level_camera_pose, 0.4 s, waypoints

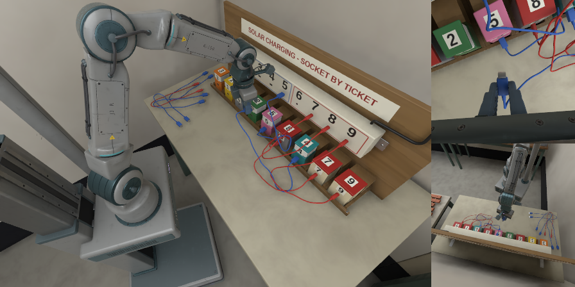R 53 593 590, 8 100 2, 28 -1 -96, 16. Base. Camera 784, -8 80 59, 99 10 0
R513648398508600502528499404016 B500500500

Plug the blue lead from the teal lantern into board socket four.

R524646415508600505549500413000
